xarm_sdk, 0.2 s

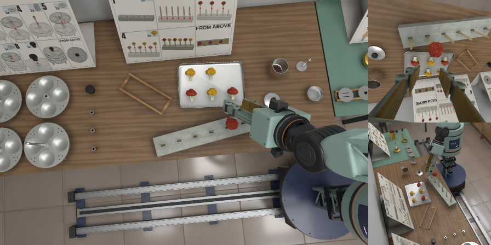R 600 -459 997, 28 -47 -84, 95 0 31, 58. Base. Camera 788 -314 1807, -1 -13 -99, -99 10 0
arm.set_servo_cartesian([599.8, -459.2, 996.5, 159.6, 26.4, 80.9])
arm.set_gripper_position(281)
base.move(0.0, 0.0, 0.0)

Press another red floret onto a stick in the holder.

arm.set_servo_cartesian([595.6, -479.9, 987.5, 159.6, 16.4, 80.9])
base.move(0.2, 0.0, 0.0)
